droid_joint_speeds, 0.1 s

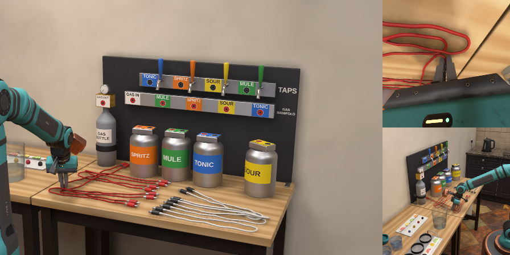R joints 5 -8 127 6 42 -17, 603 -32 799, 34 4 -94, -14 99 0, 5. Camera -1212 -557 1493, 97 2 -24, 3 -100 3

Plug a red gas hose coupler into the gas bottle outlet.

[0.05, 0.00, -0.31, 0.06, 0.44, -0.04, 1.00]
